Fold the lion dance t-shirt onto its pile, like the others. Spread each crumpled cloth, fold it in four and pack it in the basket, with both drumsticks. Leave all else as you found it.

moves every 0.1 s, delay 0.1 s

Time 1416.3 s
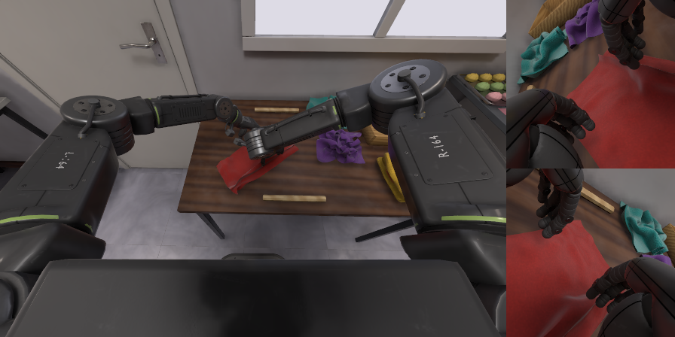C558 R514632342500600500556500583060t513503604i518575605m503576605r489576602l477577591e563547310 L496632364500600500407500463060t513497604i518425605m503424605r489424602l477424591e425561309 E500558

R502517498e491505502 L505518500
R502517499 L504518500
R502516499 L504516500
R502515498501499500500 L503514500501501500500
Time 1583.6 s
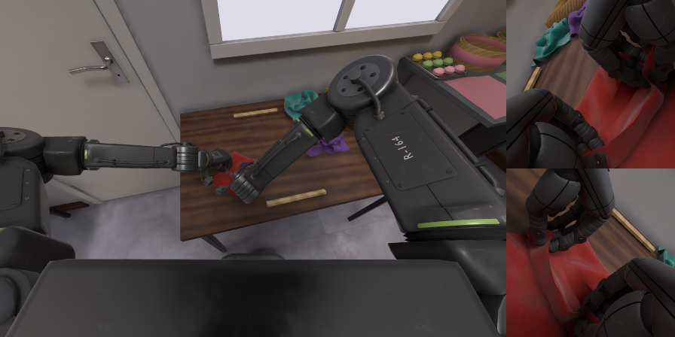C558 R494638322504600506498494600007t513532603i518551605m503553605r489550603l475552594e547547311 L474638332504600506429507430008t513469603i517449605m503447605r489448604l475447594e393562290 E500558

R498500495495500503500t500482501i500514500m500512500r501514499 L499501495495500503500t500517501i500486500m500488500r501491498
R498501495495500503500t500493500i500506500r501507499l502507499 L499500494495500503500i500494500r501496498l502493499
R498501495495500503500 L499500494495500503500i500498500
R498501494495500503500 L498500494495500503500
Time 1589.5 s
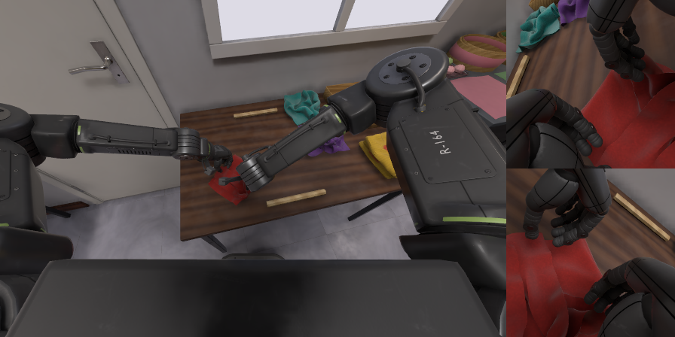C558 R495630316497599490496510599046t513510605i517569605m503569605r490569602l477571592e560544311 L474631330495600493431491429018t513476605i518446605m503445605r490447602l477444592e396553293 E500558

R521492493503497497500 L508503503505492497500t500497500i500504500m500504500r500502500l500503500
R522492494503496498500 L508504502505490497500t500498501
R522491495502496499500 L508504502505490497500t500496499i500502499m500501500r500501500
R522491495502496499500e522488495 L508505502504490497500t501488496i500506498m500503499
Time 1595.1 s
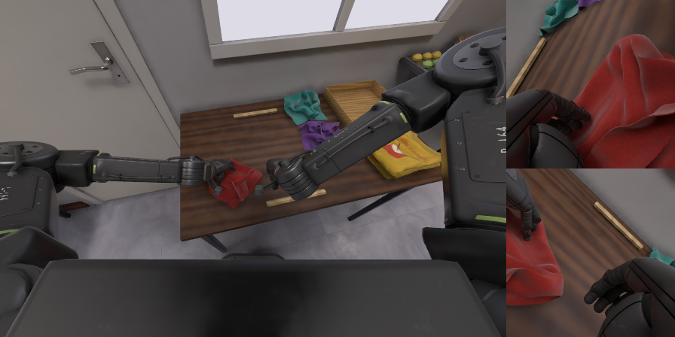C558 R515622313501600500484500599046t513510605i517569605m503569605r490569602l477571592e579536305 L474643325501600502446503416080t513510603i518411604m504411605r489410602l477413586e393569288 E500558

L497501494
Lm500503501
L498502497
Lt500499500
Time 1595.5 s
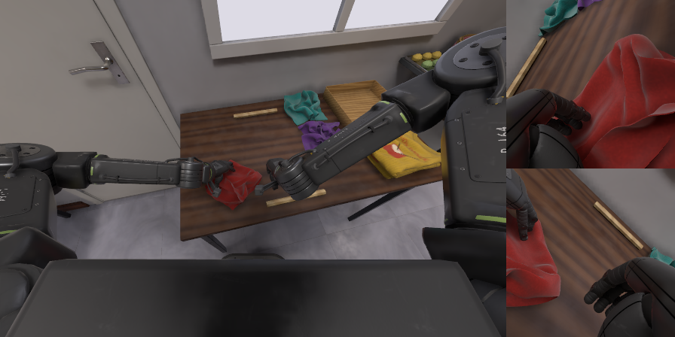C558 R515622313501600500484500599046t513510605i517569605m503569605r490569602l477571592e579536305 L473643324501600502445503416080t513511603i518411604m504410605r489410602l477413586e392569287 E500558

Lt500498501m499504501
Lt500497501
Lt500496501
Lt500496501
L500502499t500496501
hold
Lt500496501
hold
Lt501498500
hold
hold
hold
hold
hold
hold
hold
hold
hold
Lm500505501
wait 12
Lm501505501
hold
Rt500499500i500501500m500501500r500501500 Lt500496502i500501500m500505500r500501500l500501501
R498500499t500494500i500506500m500507500r500506500l500503500 L500497499499501501500t500489502i500506501m500508500r500507500l500505503
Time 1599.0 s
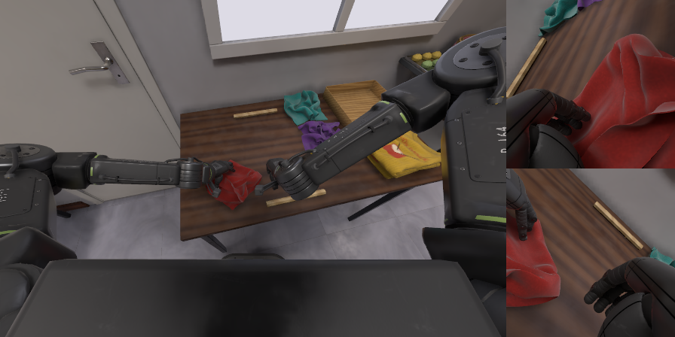C558 R515622313501600500484500599047t513510605i517569605m503569605r490569602l477571592e579536305 L473643324501600502445503416080t513508603i518411604m504410605r489410602l477413586e392569287 E500558

R495502499498501500500t500493500i500507500r500507500l500504499 L500491499497502502500t499490501i500511501m500512500r500512500l500509504
R491503500497503500500r500505500 L500486500496504503500t500493500i500507500m500511500r500511500
R488504500496504500500l500503499 L501483500496506503500t500497500i500505500m500505500r500504500l500502501
R485505500496505500500e482502507 L501485501496507503500t500498500i500501500r500505500l500503501
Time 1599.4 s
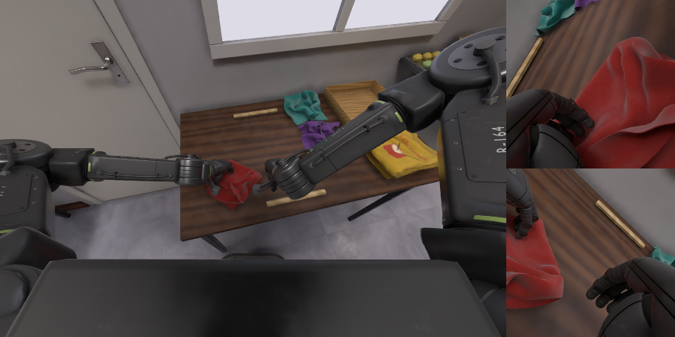C558 R514623313501600499485501599059t513504605i517575605m503575605r490576602l478573592e578536305 L473641324500600500444500417064t513498605i518421605m504422605r489421602l477421590e392567288 E500558

R483505500495505500500 L501489501496508503500t500489500i500506501m500503500r500506500l500505502
R480506500495506500500 L500492504496510503500t500499500i500501500m500501500r500502500l500502501
R479506500495506500500 L500494506496511503500t500502500i500501500m500501500l500503501
R476506500495506500500 L499495508496512503500l500498499
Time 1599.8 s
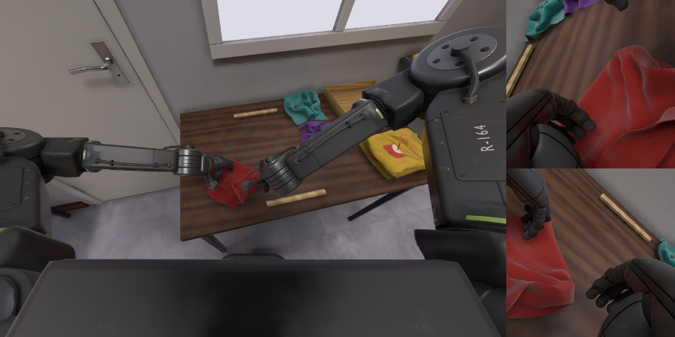C558 R508624313501600493491507599060t513503605i517576605m503575605r490576602l477577591e572537307 L473637325496600496437494423056t513493605i518424606m504424605r490426602l477424591e393562290 E500558

R475506500495506500500 L499496510496513504500r500499500
R472506501494506500500 L498496512496514504500
R469505501494507500500e470508506 L498496514496515504500l500500501e513477515
R467505501494507500500e468508505 L498496515497515503500e515478515
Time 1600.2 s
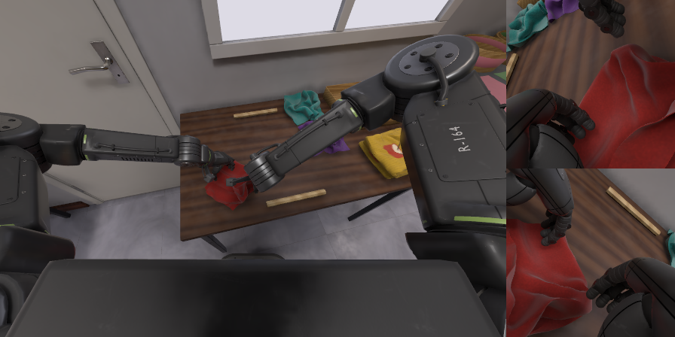C558 R500626313500599487497513599060t513503605i517576605m503575605r490576602l477577591e565540310 L472636328491599492427488433060t513497605i518424606m504424605r489424602l477423591e395557293 E500558

R466504500494507501500e469508504 L498497515497515503500l500501500e515480513
R468504499494506501500 L498497515498515503500l500499500e511489510
R471504500495505501500 L498497514499515502500e508498507
R478506499496504501500 L498498512499515502500e505502504
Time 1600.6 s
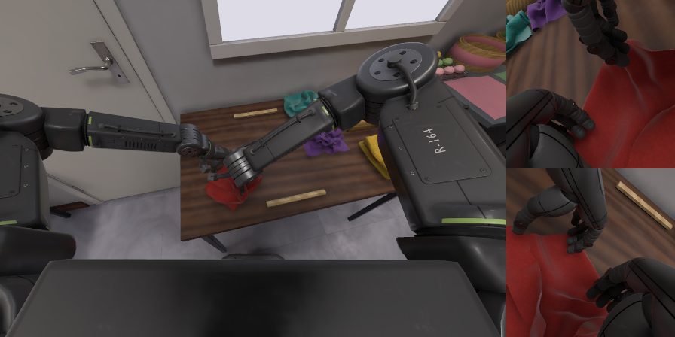C558 R490628314499598481504520598060t513503605i517576605m503575605r490576602l477577591e555543311 L471636332487599491418484446060t513497605i518424606m504424605r489424602l477425592e399551296 E500558

R484507500 L499499510499514501500
R491509499 L499500508500514501500
R496512499 L500502506500513500500
R499515499 L500506504500512500500
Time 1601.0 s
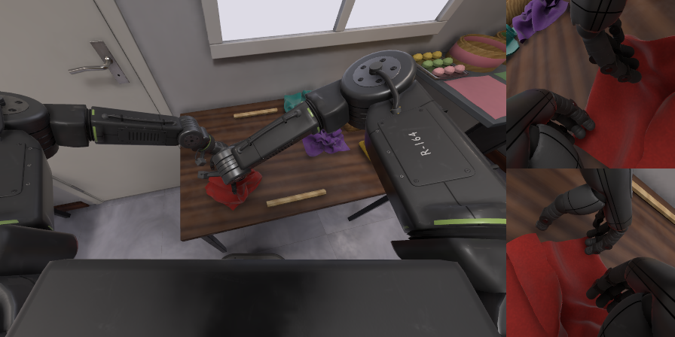C558 R485630314498597478507522597060t513503605i517576605m503575605r490576602l477577591e550545311 L471636336484598492411482459060t513497605i518424606m504424605r489424602l477423591e401551297 E500558

R500517499 L499509503500511500500
R500518499 L499512501500510500500
R500517499 L499512501500509500500
R501513499 L500509500
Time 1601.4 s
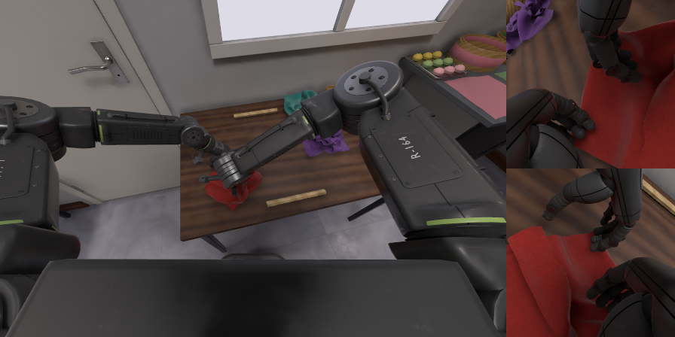C558 R484635314498597478507522597060t513503605i517576605m503575605r490576602l477577591e549549311 L470638337483598494407482469060t513497605i518424606m504424605r489424602l477423591e402554298 E500558

R501507499500500500500
hold
hold
R501500499
hold
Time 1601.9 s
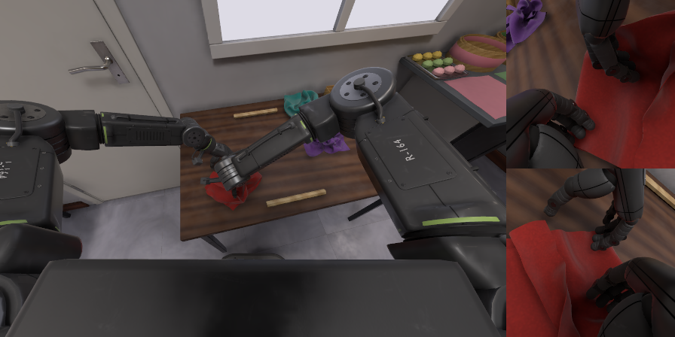C558 R484638314498597478507522597060t513503605i517576605m503575605r490576602l477577591e548551311 L470640337483598495405482474060t513497605i518424606m504424605r489424602l477423591e402556298 E500558

hold
L501501499
L500502499
L500502499
L500503499
hold
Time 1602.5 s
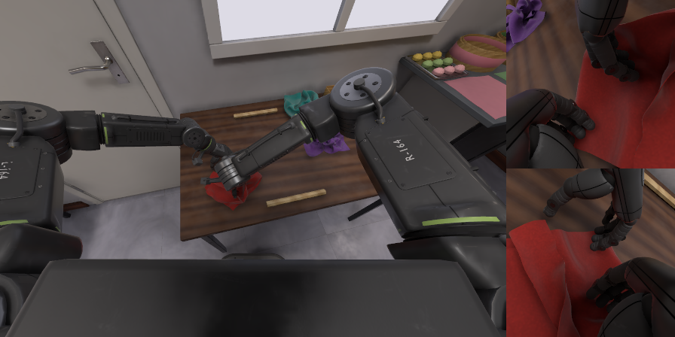C558 R484638314498597478507522597060t513503605i517576605m503575605r490576602l477577591e548551311 L470641337483598495405482474060t513497605i518424606m504424605r489424602l477423591e402556298 E500558

Li500501500
hold
L500502499500500501500
Lr500499500
Lm499499501
Lr500499499
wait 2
R500500499
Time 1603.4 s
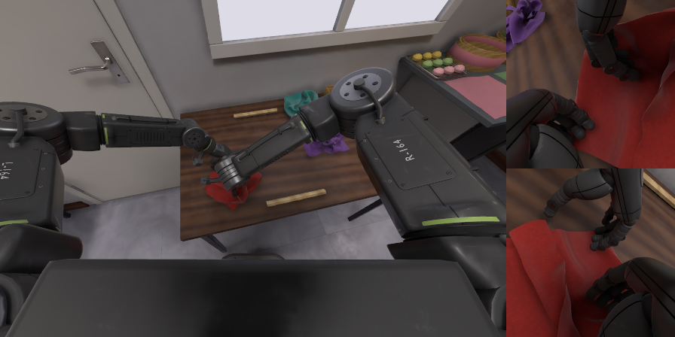C558 R484638314498597478507522597060t513503605i517576605m503575605r490576602l477577591e548551312 L470641337484599495405483474060t513497605i518424605m503425605r490424602l477423591e402557298 E500558

R499501498500501500500 Lr500500501
R497503498
R496505497
R495505497
R495504496
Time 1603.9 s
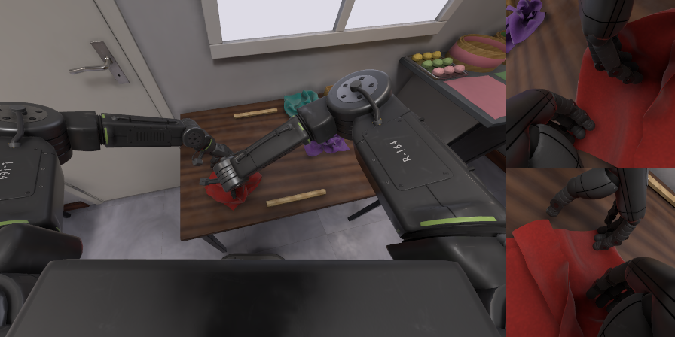C558 R483639313498597478508523597060t513503605i517576605m503575605r490576602l477577591e547552312 L470641337484599495405483474060t513497605i518424605m503425605r490424602l477423591e402557298 E500558

R494502496 Lm499498501
R494501496
R493500496
R493500496e494507499
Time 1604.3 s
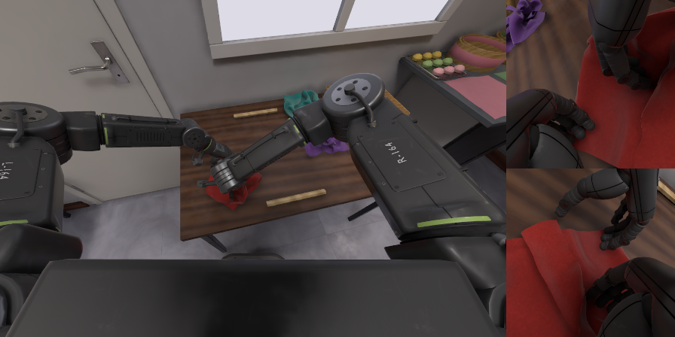C558 R482640312498597478508522597060t513503605i517576605m503575605r490576602l477577591e545554311 L470641337484599495405483474060t513497605i518424605m503425605r490424602l477423591e402557298 E500558

R493500496e495508499
R494500496e496509499
R494500496e496508499
R493500496500500500500e496508499
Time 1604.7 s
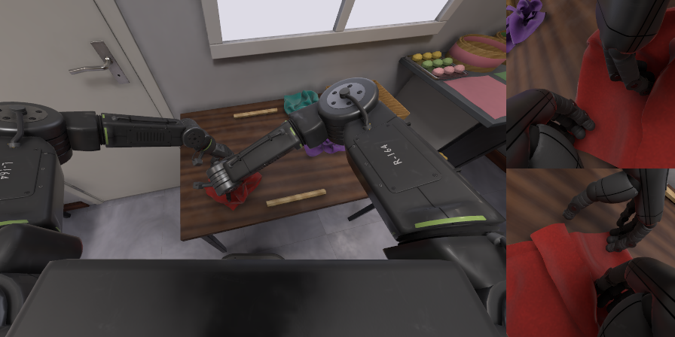C558 R479640311498597478508523597060t513503605i517576605m503575605r490576602l477577591e544555311 L470641337484599495405483474060t513497605i518424605m503425605r490424602l477423591e402556298 E500558

R493500496e496507499
R493500496e497508499
R493500496e497507499
R493499496e497507499
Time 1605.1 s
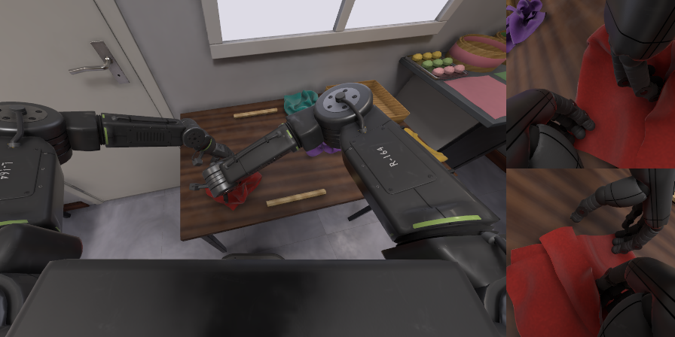C558 R477640310498597477508523597060t513503605i517576605m503575605r490576602l477577591e543558311 L470641337484599495405483474060t513497605i518424605m503425605r490424602l477423591e402556298 E500558

R493499496e497507499 Li500501499m500498500
R493499496e495509498
R494500496e495509498
R494500496e495508498 Lm500498501
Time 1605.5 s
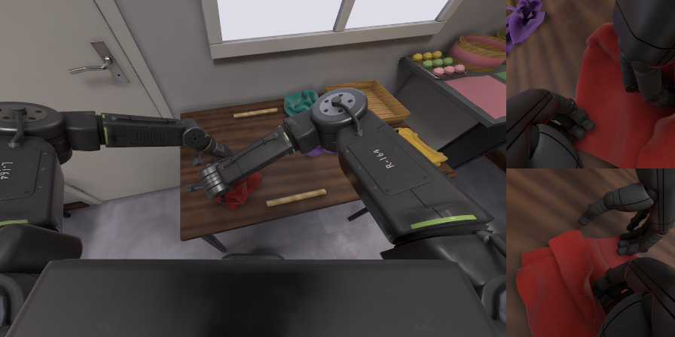C558 R475640309498597477508523597060t513503605i517576605m503575605r490576602l477577591e541560311 L470641337484599495405483474059t513497605i518425605m503424605r490424602l477423591e402556298 E500558

R493500495e494508498 Li500499501
R493500495e495508498
R493499495e495508498 Lm499498501
R494499496e495507498
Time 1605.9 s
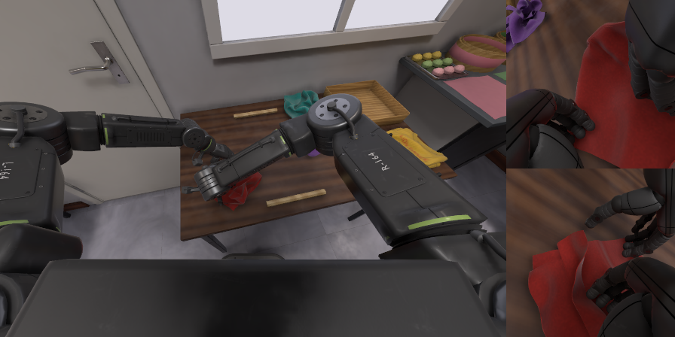C558 R472640308498597478508523597060t513503605i517576605m503575605r490576602l477577591e540562310 L470641337484599495405483474060t513497605i518425605m504424605r490424602l477423591e402557298 E500558

R494499496e494506498
R494500496
R494500496 L500502499
R493500496 Li500499500
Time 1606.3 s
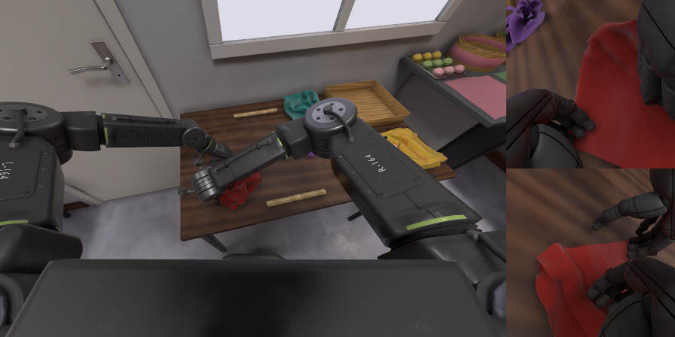C558 R470640307498597477508523597060t513503605i517576605m503575605r490576602l477577591e538564310 L470641337484599495405483474060t513497605i518425605m503424605r490424602l477423591e402557298 E500558

R493499495
R493499495
R494500495
R494500495e490499498
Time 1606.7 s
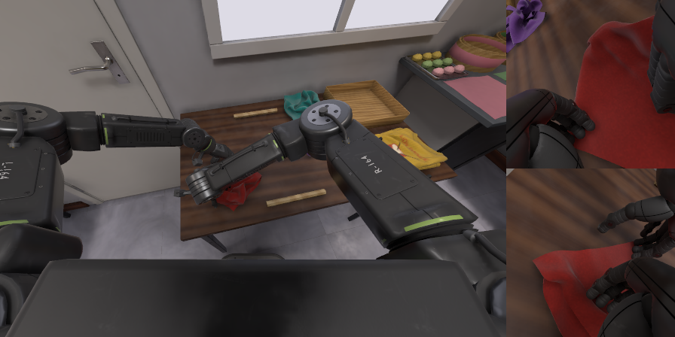C558 R468640306498597478508523597060t513503605i517576605m503575605r490576602l477577591e536565309 L470641337484599495405483474060t513497605i518425605m503424605r490424602l477423591e402557298 E500558

R494500495e490499498
R494500495e490498498
R494499495e491499498
R494499495e491498498
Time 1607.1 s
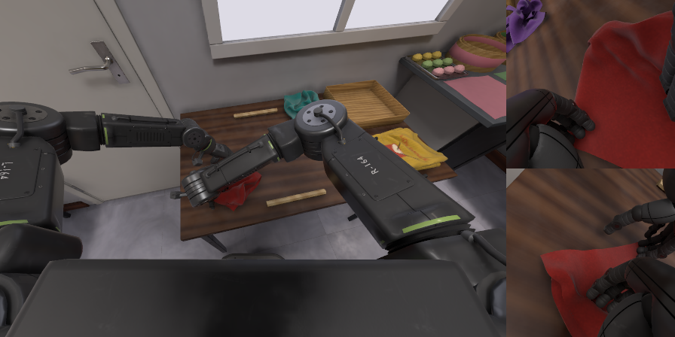C558 R466640305498597478508522597060t513503605i517576605m503575605r490576602l477577591e534564309 L470641337484599495405483474060t513497605i518425605m503424605r490424602l477423591e402556298 E500558

R494499494500500500500
R495500494
R495500494 Lm500498502
R495500494
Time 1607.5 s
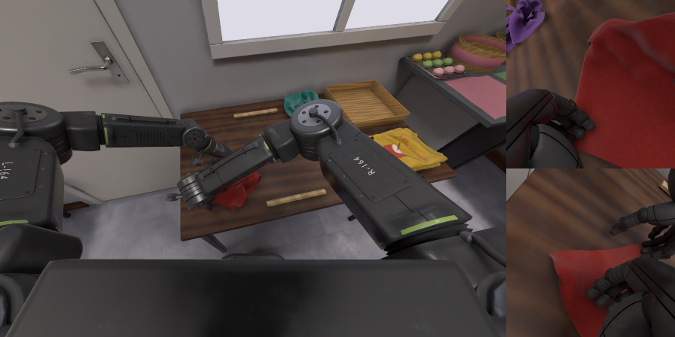C558 R464640303498597478508523597060t513503605i517576605m503575605r490576602l477577591e531564308 L470641337484599495405483474060t513497605i518425605m503424605r490424602l477423591e402557298 E500558

R494499494e492498498 Li500499499
R494499494e491496498
R494499494 Li500501500m500498500
R495500494 L500502499i500500501
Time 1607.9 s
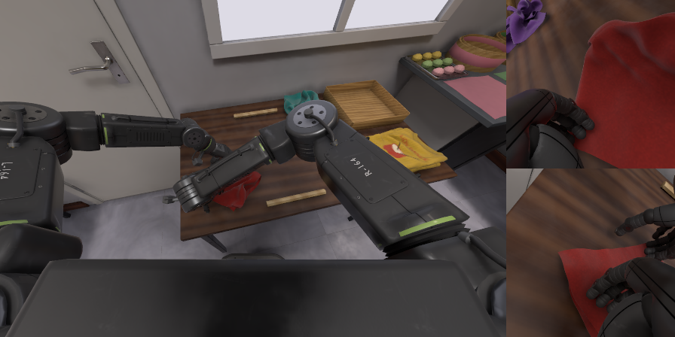C558 R462640301498597478508522597060t513503605i517576605m503575605r490576602l477577591e529564307 L470641338484599495405483474060t513497605i518424605m504425606r490424602l477423591e402556298 E500558

R495500494 Lm499498500
R496500495
hold
hold
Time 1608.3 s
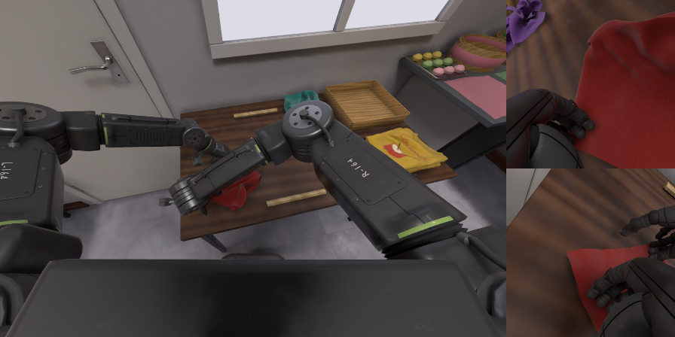C558 R461640300498597478508523597060t513503605i517576605m503575605r490576602l477577591e527563307 L470641337484599495405483474060t513497605i518424606m503424605r490424602l477423591e402556298 E500558

hold
hold
R501490499e498489501 L500496499i500501499
R501482499e498481502 L499490498
R502474499e500475503 L499483498
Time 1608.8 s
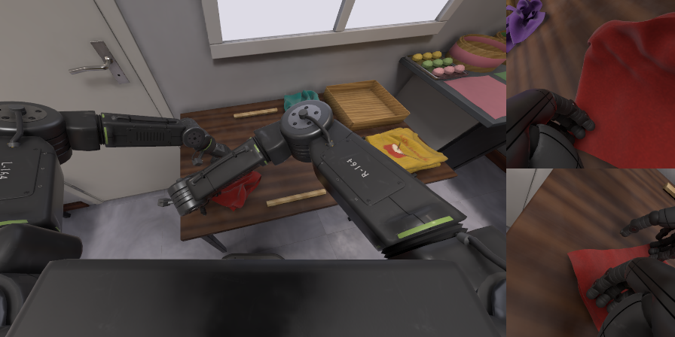C558 R460639299498597478508522597060t513503605i517576605m503575605r490576602l477577591e526563306 L470640337483598495405483474060t513497605i517425605m503424606r490424602l477423591e402556298 E500558

R504472499e501472503 L498478498i500499500m501500500
R512472501502498500500e509472505 L495477497500499500500m501501500
R521473503503496500500e517472507 L492477496500498499500
R535474506505494500500e531471509 L488479495501495498500
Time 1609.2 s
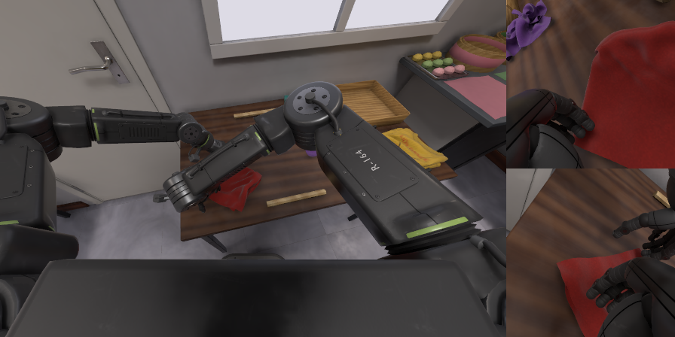C558 R462631299498598478507522597060t513503605i517576605m503575605r490576602l477577591e527555307 L469635337483598495405482473060t513497605i518424605m504423606r490424602l477423591e401553297 E500558

R546476508507492499500 L483479494501492497500m500501499
R556479510508491499500 L479481492502489496500
R562481511509490500500e550459504 L475481491502486495500
R563483512508490500500e548453499 L472482490503485494500
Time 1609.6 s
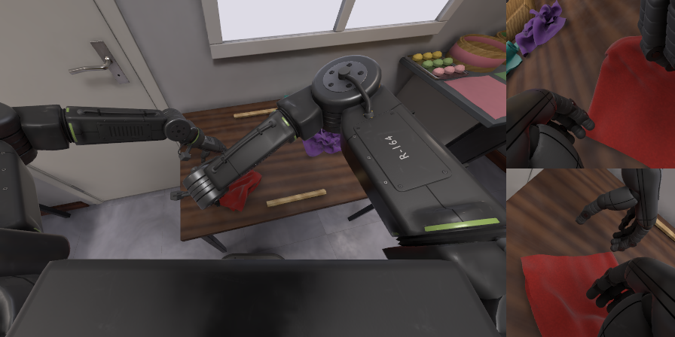C558 R475624302500599485499515599060t513503605i517576605m503575605r490576602l477577591e537546310 L464629335487599495407486465060t513497605i518424605m504424605r490424602l477423591e395550292 E500558

R561485512507491500500e547456495 L471482490503484494500
R558487513506491500500e551467493 L471483490503484494500
R555489513505492500500e555476492 L472483491503485495500
R552491514504493500500e555482490 L475484492502486496500
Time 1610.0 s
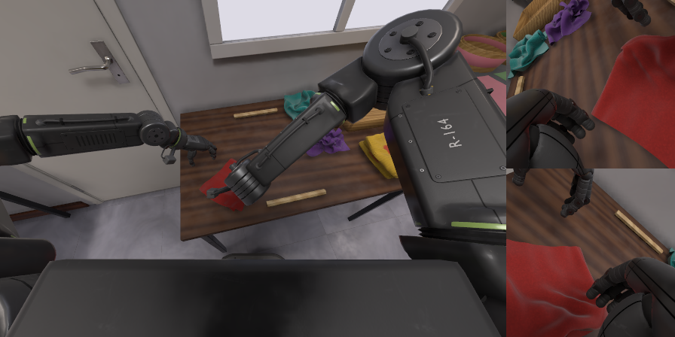C558 R493620307500600493489507599060t513503605i517576605m503575605r490576602l477577591e552533310 L455623333494600497414493450060t513497605i518424605m504424605r490424602l477423591e385548282 E500558

R549492515504493500500 L477484492502487497500
R545494515504494500500e554495486 L480486493502488498500
R541495514503495500500e552498485 L482487493502489498500
R536497512503496500500 L485488495501491498500
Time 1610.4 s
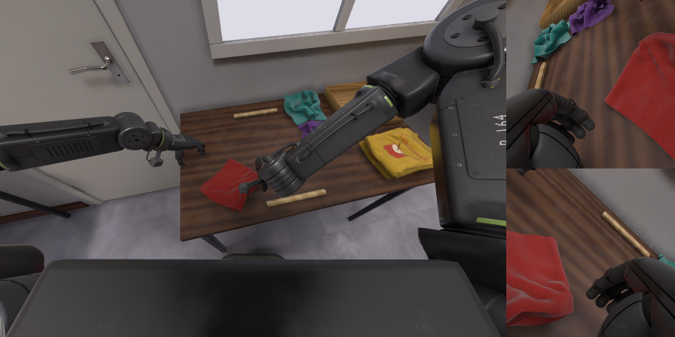C558 R508617312500600498482502598060t513503605i517576605m503575605r490576602l477577591e569529306 L448619331498600499421497438060t513497605i518424605m504424605r490424602l477423591e379548272 E500558

R531498510502496500500e541504485 L487490495501493499500
R521499507e529505489
L496496497500497500500
hold
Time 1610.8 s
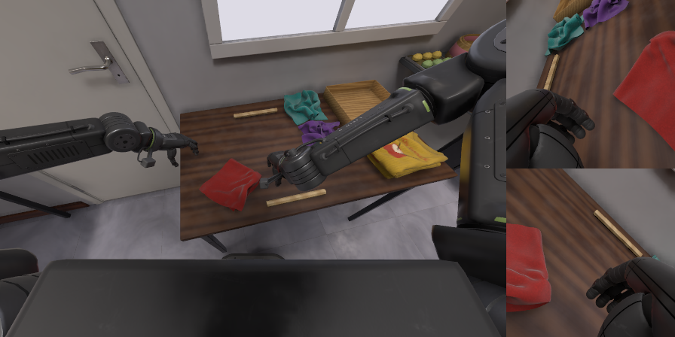C558 R516617315500600500478500598060t513503605i517576605m503575605r490576602l477577591e582529302 L444616330499600500426499433060t513497605i518424605m504424605r490424602l477423591e376548266 E500558

R502500500
hold
hold
R494500497501501500500t500505500i500495500m500495500r500495500l500495501 L506500498t500496500i500505500m500505500r500504500l500504501
R486500495501503500500 L513502496
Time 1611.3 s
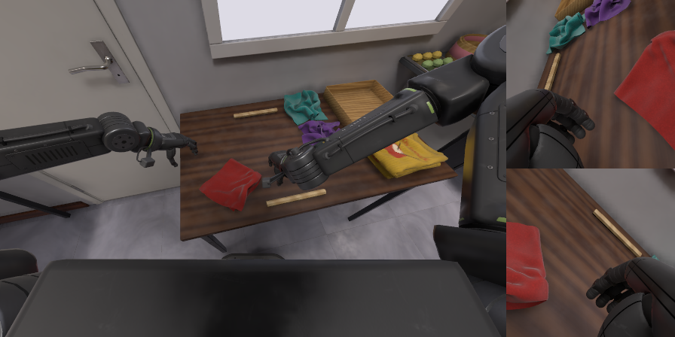C558 R517617315500600500478500598060t513503605i517576605m503575605r490576602l477577591e584530301 L443616330499600499427499432060t513497605i518424605m504424605r490424602l477423591e375548265 E500558

R477502493500504500500t500501500i501500500m500499500 L520504494501499500500t500496500r500504500
R471503492500505500500t500507500i500497500m500499500 L525506493501498500500t500495500i500503500m500501500l499499499
R466506491500506500500t500502500i500499500e456511517 L528508492t500499500i500501500l499497499
R463507490500507500500t500505500i500497500m500498500e448506516 L531510491500498499500l499497499
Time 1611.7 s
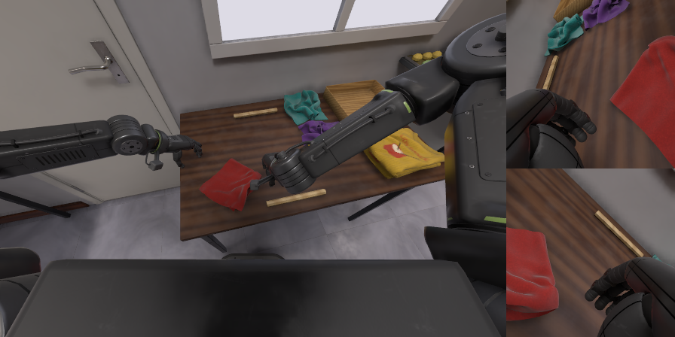C558 R510617314500600500482500598051t513509605i518572605m503572605r490571602l477572592e578532304 L449617328499600500427499431049t513492605i517430605m504429605r490428603l478430593e377549268 E500558

R461510490500507500500t500498500i500499500m500499500e440502513 L533513490500498499500t500501500
R459512490501507501500t500498500e439506510 L534515489501497499500
R457515490501507500500e440514508 L535518488
R456518491501506501500i500501500e443518505 L535521488501497499500
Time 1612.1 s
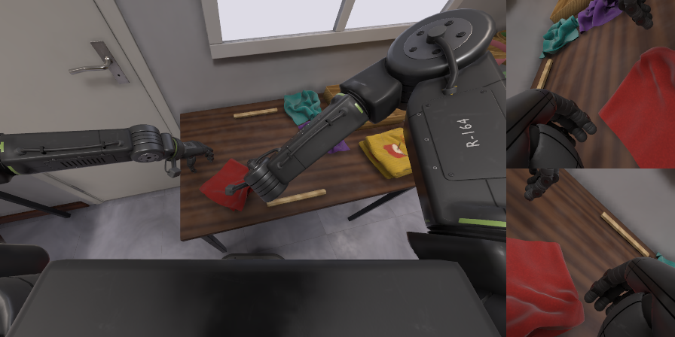C558 R498621311500600500489500599049t513508605i518570605m503571605r490571602l477572592e561533309 L459621326500600500429500430050t513492605i517430605m504429605r490428603l478430593e380550274 E500558

R460522493501506500500e452527504 L530524490
R467525494e465535503 L522526492
R479528496e481539503 L513527494
R489529498 L507527496
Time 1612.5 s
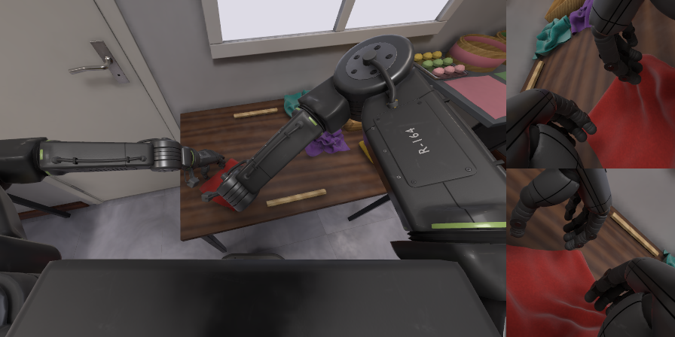C558 R486627309501600501495499600050t513508605i518571605m503571605r490571602l477572592e546540311 L467628323500600500431501428050t513492605i517430605m504429605r490428603l478430593e385556281 E500558

R496529499500501501500e498534501 L504526498e504512505
R500527499e500531500 L502523499
R501519499 L501516499
L501509499
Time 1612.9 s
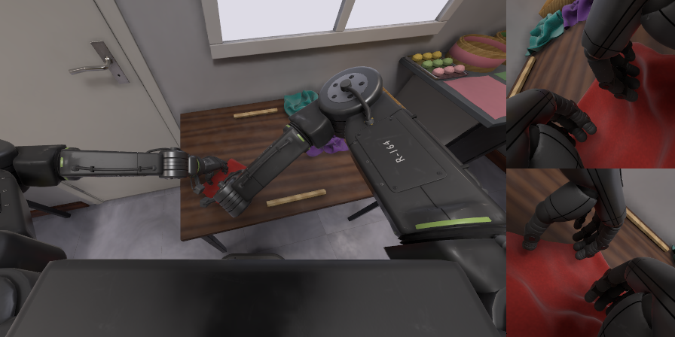C558 R484636309501600500496500600050t513508605i518571605m503571605r490571602l477572592e543551311 L468636322501600500431501428050t513492605i517430605m504429605r490428603l478430593e387561283 E500558

R501504499
hold
hold
hold
R501501499 L501501499
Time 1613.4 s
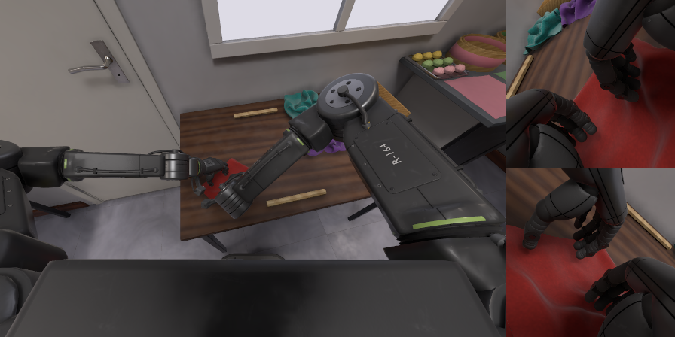C558 R484638309500600501496500600050t513508605i518571605m503571605r490571602l477572592e544554311 L468638322501600500431501428050t513492605i517430605m504429605r490428603l478430593e387562283 E500558

R501503499 L501503499500500501500
R501505499 L501505499
R500507499 L501507499
R500507499 L501507499
